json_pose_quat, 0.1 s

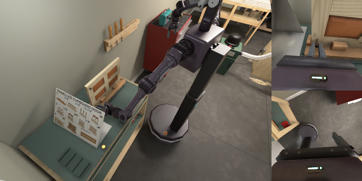R 430 -276 330, 0 0 -100, 0 -100 0, 110. L 379 726 70, 90 24 -36, 25 -97 0, 12. Base. Camera -257 997 1050, 43 -48 -76, -71 -70 5
{"right": {"position": [0.430, -0.276, 0.330], "rotation": [0.000, 1.000, 0.000, -0.001], "gripper": 0.110}, "left": {"position": [0.379, 0.726, 0.070], "rotation": [0.073, -0.817, -0.104, -0.562], "gripper": 0.012}, "base": [0.000, 0.000, 0.000]}

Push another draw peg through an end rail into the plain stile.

{"left": {"position": [0.388, 0.729, 0.070], "rotation": [0.073, -0.816, -0.100, -0.564], "gripper": 0.010}}
